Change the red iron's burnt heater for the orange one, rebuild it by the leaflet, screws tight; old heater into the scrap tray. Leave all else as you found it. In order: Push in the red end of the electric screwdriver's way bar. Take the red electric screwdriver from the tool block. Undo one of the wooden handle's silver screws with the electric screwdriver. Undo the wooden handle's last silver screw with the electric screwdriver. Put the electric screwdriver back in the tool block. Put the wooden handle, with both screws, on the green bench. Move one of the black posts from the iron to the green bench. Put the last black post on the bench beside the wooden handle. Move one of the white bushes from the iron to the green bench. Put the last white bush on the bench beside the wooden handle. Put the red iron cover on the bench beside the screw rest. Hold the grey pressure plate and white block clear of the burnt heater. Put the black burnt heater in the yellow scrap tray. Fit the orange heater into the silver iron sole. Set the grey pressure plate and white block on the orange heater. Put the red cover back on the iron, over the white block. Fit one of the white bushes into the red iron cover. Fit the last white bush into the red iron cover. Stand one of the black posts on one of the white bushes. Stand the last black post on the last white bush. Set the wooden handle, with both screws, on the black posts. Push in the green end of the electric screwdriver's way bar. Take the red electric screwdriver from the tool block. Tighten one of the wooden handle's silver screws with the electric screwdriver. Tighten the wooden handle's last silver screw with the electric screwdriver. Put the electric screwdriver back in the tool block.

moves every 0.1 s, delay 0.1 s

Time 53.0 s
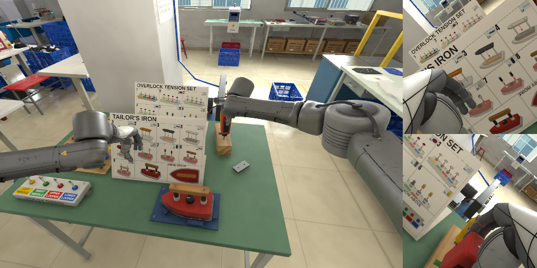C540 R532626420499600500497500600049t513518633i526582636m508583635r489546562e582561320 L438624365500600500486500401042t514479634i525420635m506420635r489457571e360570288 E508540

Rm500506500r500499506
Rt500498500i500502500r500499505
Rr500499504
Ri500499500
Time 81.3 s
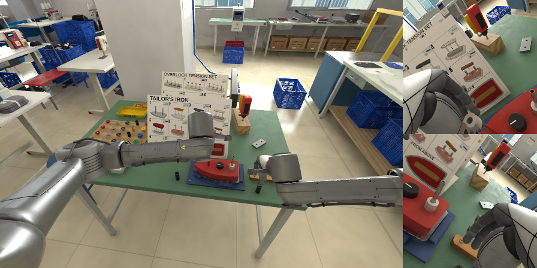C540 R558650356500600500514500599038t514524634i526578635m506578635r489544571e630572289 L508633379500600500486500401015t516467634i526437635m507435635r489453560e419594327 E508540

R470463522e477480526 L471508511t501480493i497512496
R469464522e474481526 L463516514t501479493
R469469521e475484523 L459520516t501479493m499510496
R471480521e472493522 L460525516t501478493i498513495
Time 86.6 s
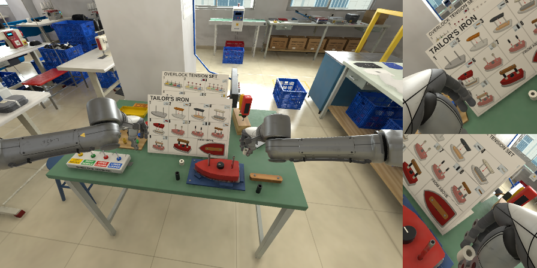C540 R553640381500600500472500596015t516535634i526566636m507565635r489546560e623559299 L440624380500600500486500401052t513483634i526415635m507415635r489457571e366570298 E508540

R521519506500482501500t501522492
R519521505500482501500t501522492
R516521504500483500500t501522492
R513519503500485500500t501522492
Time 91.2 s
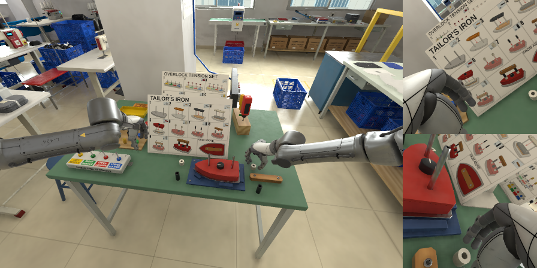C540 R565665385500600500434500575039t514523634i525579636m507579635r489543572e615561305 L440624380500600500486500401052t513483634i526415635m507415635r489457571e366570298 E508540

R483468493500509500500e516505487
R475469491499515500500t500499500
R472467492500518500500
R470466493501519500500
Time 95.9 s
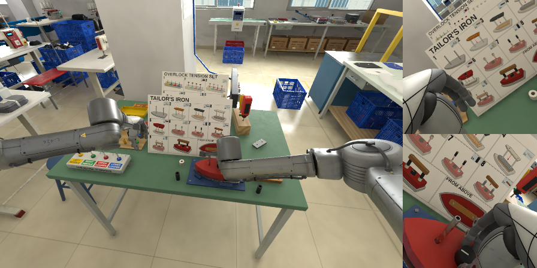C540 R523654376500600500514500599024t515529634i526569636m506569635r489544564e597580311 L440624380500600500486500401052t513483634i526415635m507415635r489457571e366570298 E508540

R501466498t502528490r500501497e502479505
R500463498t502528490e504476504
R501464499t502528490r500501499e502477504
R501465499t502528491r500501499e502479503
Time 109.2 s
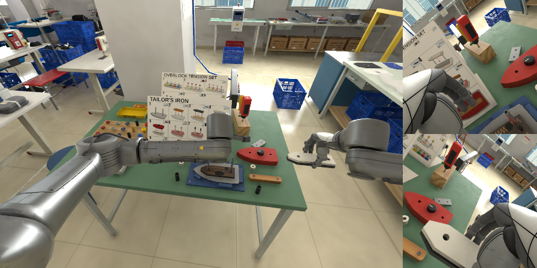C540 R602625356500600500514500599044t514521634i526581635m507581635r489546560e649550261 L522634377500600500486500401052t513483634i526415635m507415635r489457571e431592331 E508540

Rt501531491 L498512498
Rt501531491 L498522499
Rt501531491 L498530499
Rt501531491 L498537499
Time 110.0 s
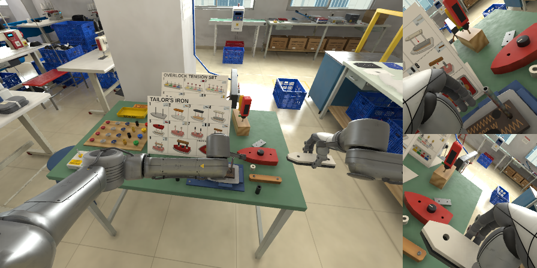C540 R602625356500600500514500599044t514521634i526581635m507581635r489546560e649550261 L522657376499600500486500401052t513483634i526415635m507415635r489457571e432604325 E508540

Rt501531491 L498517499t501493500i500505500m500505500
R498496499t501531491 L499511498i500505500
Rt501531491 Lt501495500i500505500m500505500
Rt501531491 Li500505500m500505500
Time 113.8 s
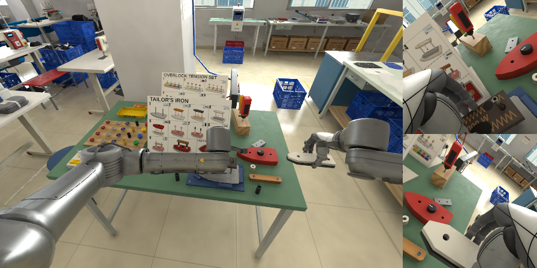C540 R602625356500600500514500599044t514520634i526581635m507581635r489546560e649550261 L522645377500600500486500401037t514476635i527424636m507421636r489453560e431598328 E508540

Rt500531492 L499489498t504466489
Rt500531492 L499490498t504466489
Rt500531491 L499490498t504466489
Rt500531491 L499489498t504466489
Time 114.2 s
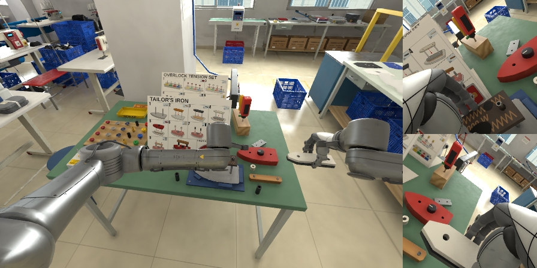C540 R602625356500600500514500599044t514520634i526581635m507581635r489546560e649550260 L522642376500600500486500401037t514476635i527424636m507421636r489453560e431597328 E508540

Rt500531491 L499489498t504466489
Rt500531492 L499489498t504466489e500492504
Rt500531492 L499490499t504466489
Rt500531491 L498490499t504466489
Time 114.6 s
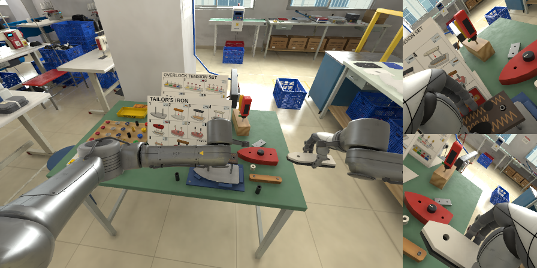C540 R602625356500600500514500599044t514520634i526581635m507581635r489546560e649550260 L522638376500600500486500401037t514476635i527424636m507421636r489453560e431594330 E508540

Rt500531491 L498491499t504466489
Rt500531491 L499494498t504466489
Rt500531492 Lt504466489
Rt500531492 Lt504466489
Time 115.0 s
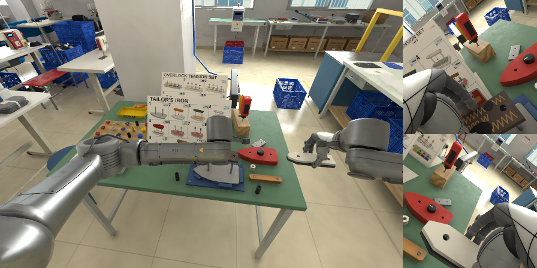C540 R602625356500600500514500599044t514520634i526581635m507581635r489546560e649550261 L522636376500600500486500401037t514476635i527424636m508421636r489453560e431593330 E508540

Rt500531492 Lt504466489
R499494498t500531491 L497496499t504466489
R499487498t500531491 L494489500t504466489
R498478499t500531491 L488486501t504466489
R498470499t500531492 L477490503t504466489
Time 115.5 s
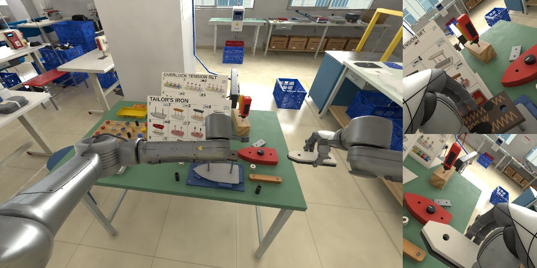C540 R602621356500600500514500599044t514520634i526581635m507581635r489546560e649547260 L520632377500600500486500401037t514476635i527424636m508421636r489453560e429592330 E508540

R498466498t500531492 L466496505t504466489
R497466498t500531491 L457500507t504466489e465496493
R498470498t500531491 L452502508t504466489e460495490
R499477499t500531491 L451502509t504466489e462494489
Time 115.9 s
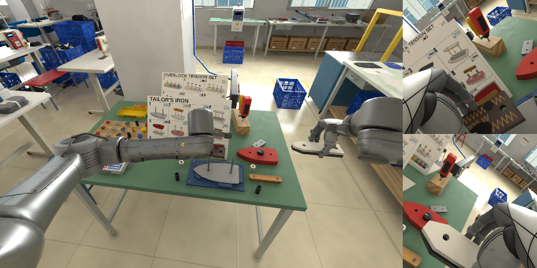C540 R602609356500600500515500599044t514520634i526581635m507581635r489546560e649542258 L506632380500600500486500401037t514476635i527424636m508421636r489453560e418591328 E508540

R499484499t500531492 L452502508t504466489e463495487
Rt500531492 L453501508t504466489e464494486
Rt500531491 L452502509t504466489e466493485
Rt500531491 L451502509t504466489e468492484
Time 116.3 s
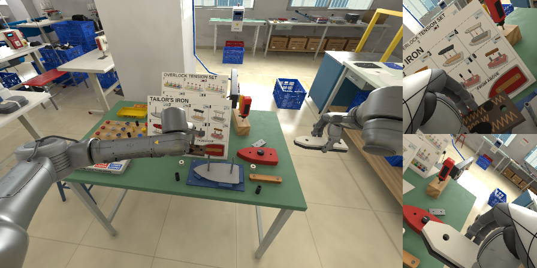C540 R602605356500600500514500599044t514520634i526581635m507581635r489546560e649539257 L483634385500600500486500401037t514476635i527424636m508421636r489453560e398587321 E508540

R499497499t500531491 L451502508500499500500t504466489e469491483
Rt500531492m499485496 L452501508t504466489e471491483
Rt500531492 L452501508t504466489e473490483
Rt500531491 L452502508t504466489e475490483
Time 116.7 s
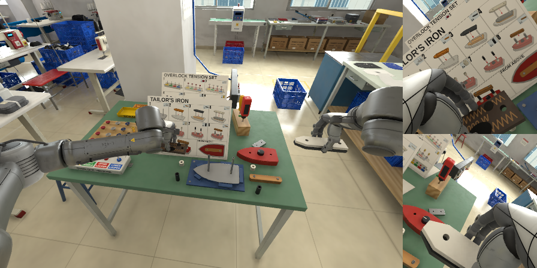C540 R602605356500600500514500599044t514520634i526581635m506581636r489546560e649539258 L462635389500600500486500401037t514476635i527424636m508421636r489453560e384583313 E508540

Rt500531491 L452502509t504466489e477488484
Rt500531491 L452502508t504466489
Rt500531491 L452501508t504466489
Rt500531491 L452502508t504466489
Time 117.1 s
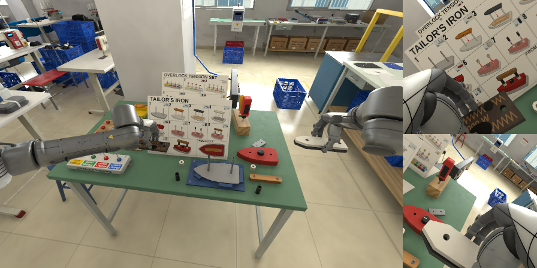C540 R602605356500600500514500599044t514520634i526581635m506581636r489546560e649539258 L445636393500600500486500401037t514476635i527424636m508421636r489453560e376579307 E508540

Rt500531491m500485495 L453503508t504466489
Rt499531491 L452503509501499500500t504466489
Rt499531491 L453503509t504466489
Rt499531491 L455502508t504466489e492489493
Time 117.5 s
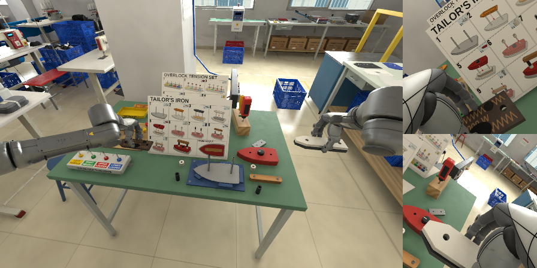C540 R602605356500600500514500599044t514520634i526581635m507581636r489546560e649539258 L422639398500600501487501401037t514476635i527424636m508421636r489453560e368574299 E508540

Rt499531491 L461502506t504466489
Rt499531491 L470500504t504466489
Rt499531491 L481501502t504466489
Rt499531491 L492499500t504466489
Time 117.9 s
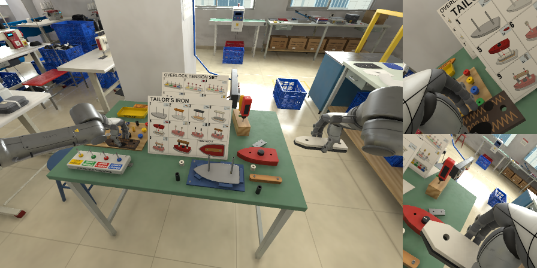C540 R602605356500600500514500599044t514520634i526581635m507581636r489546560e650539258 L409640401500600501487501401037t514476635i527424636m508421636r489453560e365571297 E508540

Rt499531491 Lt504466489
Rt499531491 Lt504466489
Rt499531491 Lt504466489
Rt499531491 Lt504466489
Rt499531491 Lt504466489
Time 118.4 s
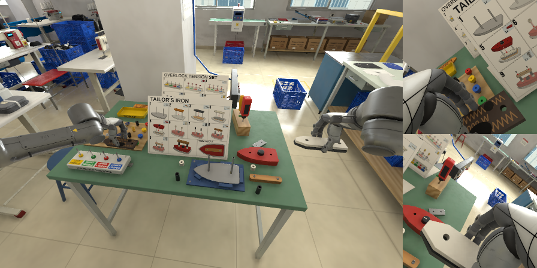C540 R602605356500600500514500599044t514520634i526581635m507581636r489546560e649539258 L408640401500600501487501401037t514476635i527424636m508421636r489453560e365571297 E508540

R501498498t499531491 L501499498t504466489
Rt499531491 Lt504466489
Rt499531491 Lt504466489
Rt499531491 Lt504466489
R500497499t499531491 Lt504466489
Rt499531491 L500498499t504466489
Rt499531491 Lt504466489 B502501500
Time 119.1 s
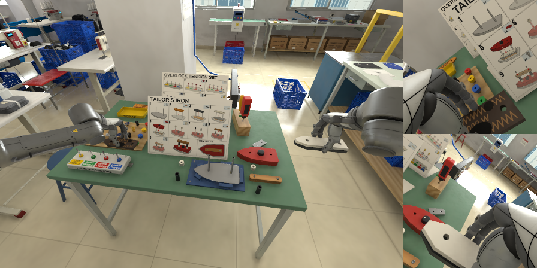C540 R603605357500600500514500599044t514521634i526581635m507581636r489546560e650540258 L408640401500600501487501401037t514476635i527424636m508421636r489453560e365571297 E508540

R500497498t499531491 Lt504466489 B507503500
Rt499531491 Lt504466489 B514505500
Rt499531491 Lt504466489 B520507500
Rt499531491 Lt504466489 B526510500
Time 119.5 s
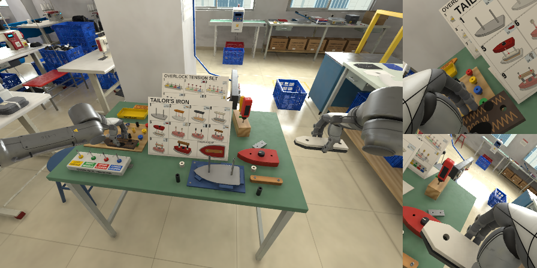C540 R603605357500600500514500599044t514520634i526581635m507581636r489546560e649540259 L408640401500600501487501401037t514476635i527424636m508421636r489453560e365571298 E508540

Rt499531491 Lt504466489 B532512500
Rt499531491 Lt504466489 B537513500
Rt499531491 Lt504466489 B541515500
Rt499531491 Lt504466489 B545517500
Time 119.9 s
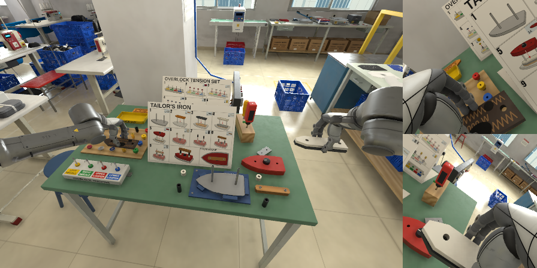C540 R603605357500600500514500599044t514520634i526581635m507581636r489546560e650540258 L408640401500600501487501401037t514476635i527424636m508421636r489453560e366571297 E508540

Rt499531491 Lt504466489 B548518500
Rt499531491 Lt504466489 B551518501
Rt499531491 Lt504466489 B553519501
Rt499531491 Lt504466489 B555520500
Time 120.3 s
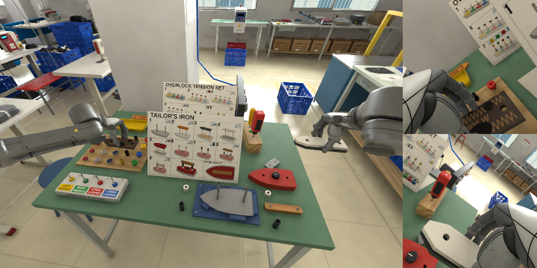C540 R603605357500600500514500599044t514520634i526581635m507581636r489546560e649540261 L408640401500600501487501401037t514476635i527424636m508421636r489453560e365571300 E508540

Rt499531491 Lt504466489 B555520500
Rt499531491 Lt504466489 B555520500
Rt499531491 Lt504466489 B554520500
Rt499531491 Lt504466489 B551519500
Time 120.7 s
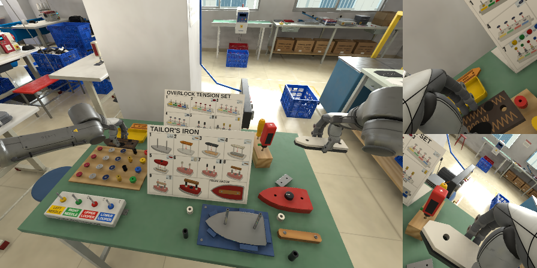C540 R603605356500600500514500599044t514520634i526581635m507581636r489546560e649539260 L408640401500600501487501401037t514476635i527424636m508421636r489453560e365571299 E508540

Rt499531491 Lt504466489 B549518500
Rt499531491 Lt504466489 B546517500
Rt499531491 Lt504466489 B542516500
Rt499531491 Lt504466489 B537514500
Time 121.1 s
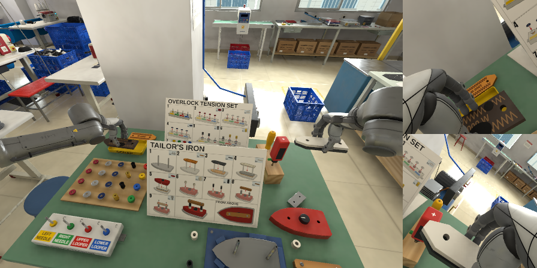C540 R603605356500600500514500599044t514521634i526581635m507581636r489546560e649539259 L408640400500600501487501401037t514476635i527424636m508421636r489453560e365571298 E508540

Rt499531491 Lt504466489 B533512500
Rt499531491 Lt504466489 B527510500
Rt499531491 Lt504466489 B522508500
Rt500531491 Lt504466489 B516505500
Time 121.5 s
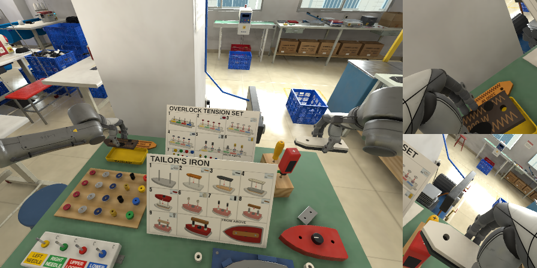C540 R603605356500600500514500599044t514521634i526581635m507581636r489546560e650539257 L408640400500600501487501401037t514476635i527424636m508421636r489453560e365571297 E508540

Rt500531491 Lt504466489 B509503500
Rt500531492 Lt504466489
Rt500531492 Lt504466489
Rt500531491 Lt504466489
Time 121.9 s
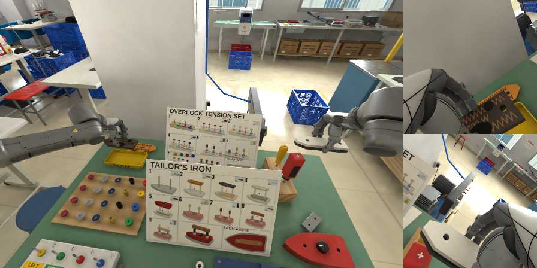C540 R603605356500600500514500599044t514520634i526581635m507581636r489546560e650539256 L408640400500600501487501401037t514476635i527424636m508421636r489453560e365571296 E508540

Rt500531491 Lt504466489
Rt500531491 Lt504466489
Rt500531491 Lt504466489
Rt500531491 Lt504466489
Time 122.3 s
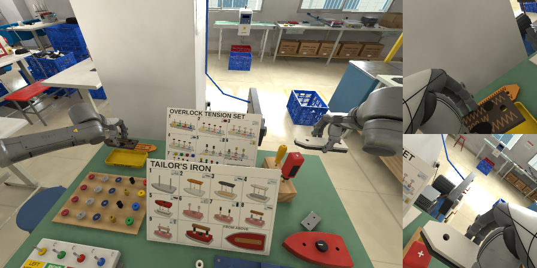C540 R603605357500600500514500599044t514520634i526581635m507581636r489546560e650540257 L408640401500600501487501401037t514476635i527424636m508421636r489453560e365571297 E508540

Rt500531492 Lt504466489
Rt500531492 Lt504466489
Rt500531491 Lt504466489
Rt500531491 L500502499t504466489
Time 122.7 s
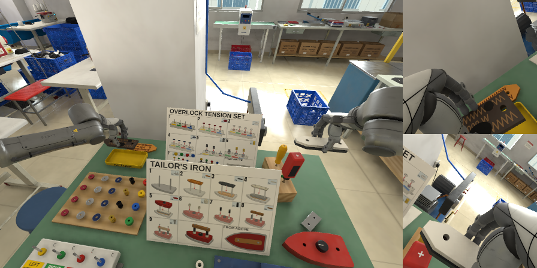C540 R603605356500600500514500599044t514520634i526581635m507581636r489546560e650539257 L408640401500600501487501401037t514476635i527424636m508421636r489453560e365571297 E508540

Rt500531491 L500512499500500499500t504466489
Rt500531492 L500524498501499498500t504466489
Rt500531492 L501536498501499497500t504466489
Rt500531492 L500543498501499497500t504466489
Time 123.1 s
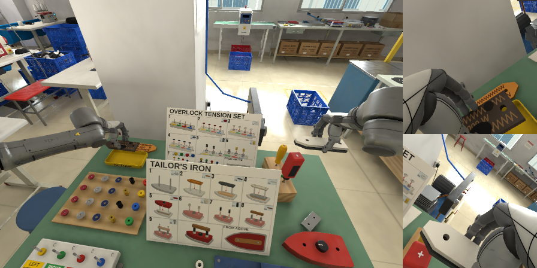C540 R603605356500600500514500599044t514520634i526581635m507581636r489546560e649539257 L408646401502600501488501401037t514476635i527424636m508421636r489453560e366575296 E508540

Rt500531491 L500541498t504466489
Rt500531491i499485497 L500535498501500499500t504466489
Rt500531491 L500524498t504466489
Rt500531492 L500515498t503467489i497517495m499516494
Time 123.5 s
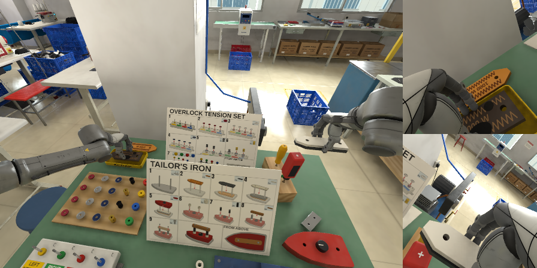C540 R603605356500600500514500599044t514520634i527581635m507581636r489546560e650539257 L409665401505600501488502401037t514476635i527424636m508421636r489453560e370588296 E508540

Rt500531492 Lt502478494i498510497m499510496r500502503
Rt500531492 Lt500495498i498499499m499501498r500503507
Rt500531491 Lt499505499i499493499m499496499r500501507
Rt500531491 L500498499t499506500i499492500m500496500r500501506
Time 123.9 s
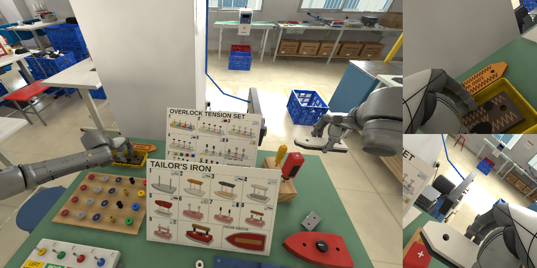C540 R603605356500600500514500599044t514520634i527580635m507581636r489546560e650539257 L409668401505600502488502401038t514476634i526424636m507421635r489455564e371589296 E508540

Rt500531491 Li500494500r500501505
Rt500531492 Li500498500
Rt500531492
Rt500531492 Lt500499500
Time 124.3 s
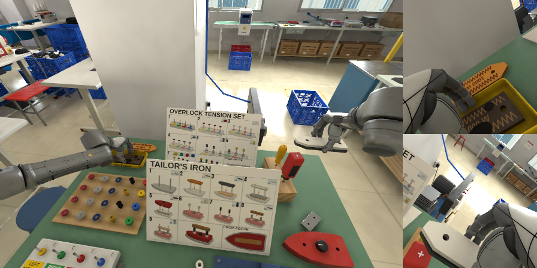C540 R603605357500600500514500599044t514520634i527580635m507581636r489546560e650540258 L409668401505600502488503401048t513481634i525416635m507417635r489457572e371589296 E508540

Rt500531491 Lt500499500
Rt500531491
Rt500531491 Lm500499500
Rt500531492
Rt500531492
Rt500531492 L500497499
Rt500531491 L500492499
Rt500531491 L500486498
Rt501531491 L500481498
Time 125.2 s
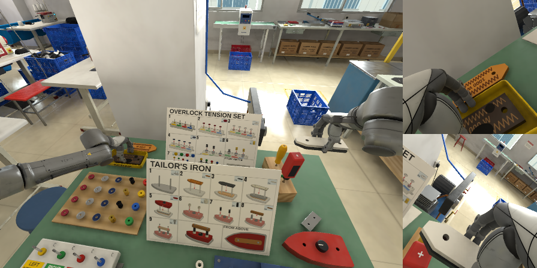C540 R603605356500600500514500599044t514520634i527580635m507581636r489546560e650539257 L409665401505600502488503401049t513481634i525416635m507417635r489457572e370587296 E508540

Rt501531492 L500478498
Rt501531492 L500475499e496483503
Rt501531492 L500475499
Rt501531491 L499479499
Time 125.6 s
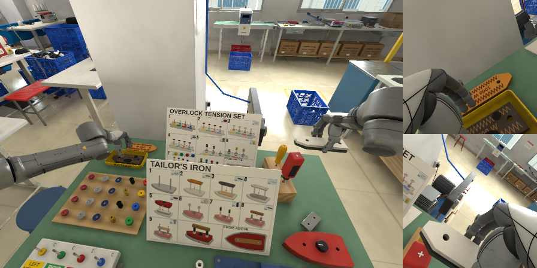C540 R603605356500600500514500599044t514520634i527580635m507581636r489546560e650540258 L409656401505600502488503401049t513481634i525416635m507417635r489457572e368583296 E508540

Rt501531491 L500486498
Rt501531491 L500493498
Rt501531492 L500497499
Rt501531492
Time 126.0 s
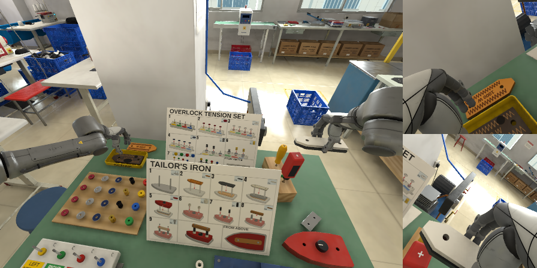C540 R603605357500600500514500599044t514520634i527581635m507581636r489546560e650540258 L409652401505600502488503401049t513481634i525416635m507417635r489457572e367579296 E508540

Rt501531492
Rt501531491 L501499501t500502500i500499500m500498500
Rt501531491 L505498509500500501500
Rt501531491 L510497518500501501500i500499500
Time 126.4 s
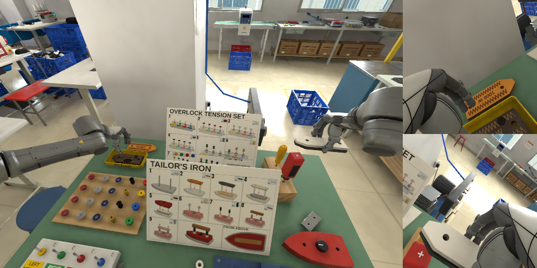C540 R603605357500600500514500599044t514520634i527580635m507581636r489546560e650540258 L410652403504600502488502401051t513483634i525416635m507415635r489457572e368579298 E508540

Rt501531492 L514496527500502502500
Rt501531492 L517496533500502502500
Rt501531492 L518495534499501502500
Rt501531491 L516495529500501503500
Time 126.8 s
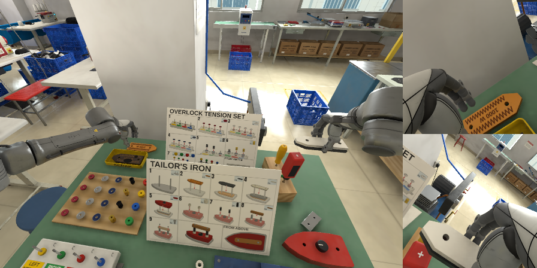C540 R603605356500600500514500599044t514520634i527580635m507581636r489546560e649540257 L416651416502600500486500401052t513483634i525415635m507415635r489457572e379581309 E508540

Rt501531491 L511496521
Rt501531491 L507497513500501501500
Rt502531492 L503497505
Rt502531492
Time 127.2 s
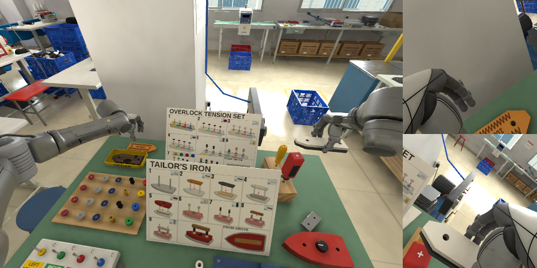C540 R603605356500600500514500599044t514520634i527581635m507581636r489546560e649539257 L420650423500600500484500401052t513483634i525415635m507415635r489457572e385581315 E508540

Rt502531491
Rt502531491
Rt502531491
Rt502531492 L499500499
Rt502531492 L499506499
Rt502531492i497485497 L500514498
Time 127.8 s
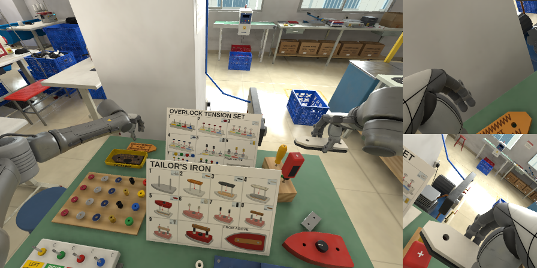C540 R603605356500600500514500599044t514520634i527581635m507581636r489546560e649539257 L420651423500600500484500401052t513483634i525415635m507415635r489457572e386582315 E508540

Rt502531491 L500524497e510512503
Rt502531491 L500531498501499501500e513516503
Rt502531491m499485495 L500532498
Rt502531491 L500527498t500498500
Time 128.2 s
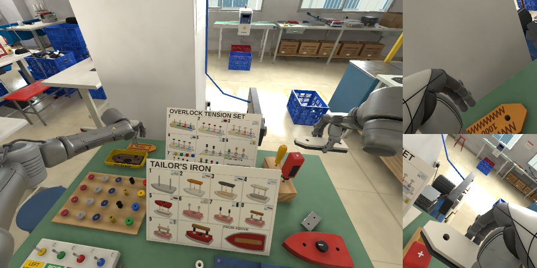C540 R603605356500600500514500599044t514521634i526581636m507581636r489546560e649539257 L420663423500600500485500401052t513483634i525415635m507415635r489457572e390588316 E508540

Rt502531491 L500520498t501495500i500504500m500504500
Rt502531491 L500514498t501494500i500505500m500505500
Rt502531491i499484496 L499508498t501495500m500505500
Rt502531491 L500503497t501496500i500505500m500505500
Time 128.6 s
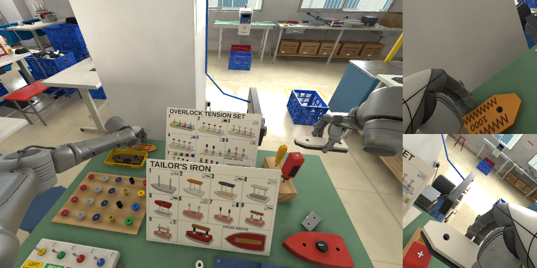C540 R603605356500600500514500599044t514521634i526581636m507581636r489546560e649539257 L420670423499600500485500401043t514478634i525420635m507419635r489457572e393592316 E508540

Rt502531492 Lt501496500i500505500m500505500
Rt502531492 Lt501496500m500505500
Rt502531492 Lt500499500i500505500m500500499
Rt502531491i498485497 L500502498i500505500m500499500
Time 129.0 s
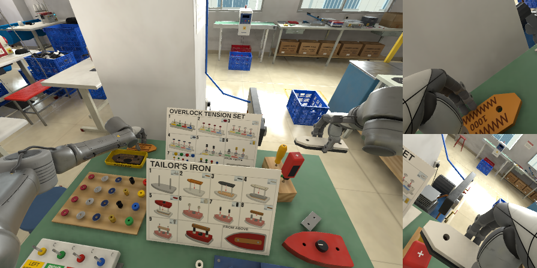C540 R603605357500600500514500599044t514520634i526580635m507581636r489546560e649539258 L420670423499600501485501401039t514478635i525424636m507421635r489457572e393592316 E508540

Rt502531491 Lt500497499i500501500m500501500
Rt502531491 Lt501484497i499506499m500507499r500500498
Rt502531491 Lt503473493i499511497m499513496r500500497
Rt502531491 Lt504465489i498515495m499516494r500500497
Rt502531491 Lt504466489r500500497
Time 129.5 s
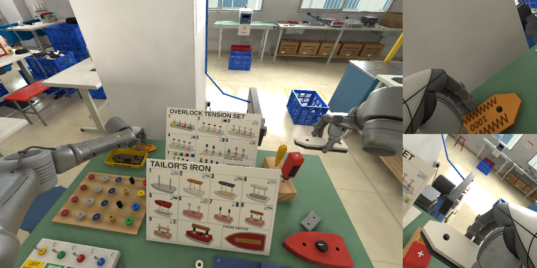C540 R603605357500600500514500599044t514521634i526581635m507581636r489546560e649539258 L420670423499600501485501401038t514478635i525424635m507422635r489457569e393592316 E508540

Rt502531492 Lt504466489r500500497
Rt502531492 Lt504466489r500500497
Rt502531491 Lt504466489r500500497
Rt502531491 Lt504466489r500499497
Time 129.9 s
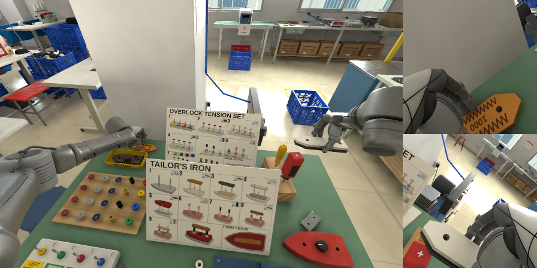C540 R603605357500600500514500599044t514520634i526581635m507581636r489546560e649539258 L420670423499600501485501401038t514477635i525424635m507422635r489457565e393592316 E508540

Rt502531491 Lt504466489r500499497
Rt501531491 Lt504466489r500499497
Rt501531491 Lt504466489r500499498
Rt501531491 Lt504466489r500499499
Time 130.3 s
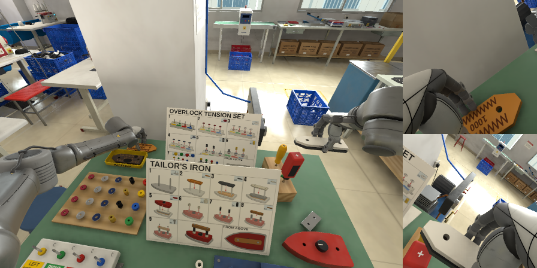C540 R603605357500600500514500599044t514520634i526581635m507581636r489546560e649539258 L420670423499600501485501401038t514477635i525424635m507422635r489454561e393592316 E508540

Rt501531491 Lt504466489r500498499
Rt501531491 Lt504466489
Rt501531491 Lt504466489
Rt501531491 Lt504466489
Rt501531491 L500500498t504466489
Rt501531491 L500497498t504466489
Rt501531491 L500494498t504466489
Rt501531491 L500491498t504466489
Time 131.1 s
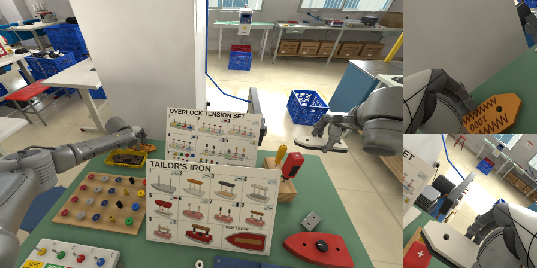C540 R603605356500600500514500599044t514521634i526581635m507581636r489546560e649539257 L420669423499600500485500401038t514477635i525424635m507422635r489453560e392591315 E508540

Rt501531491 L500492498t504466489
Rt501531491 L499495498t504466489
Rt501531491 Lt504466489
Rt501531491 Lt504466489
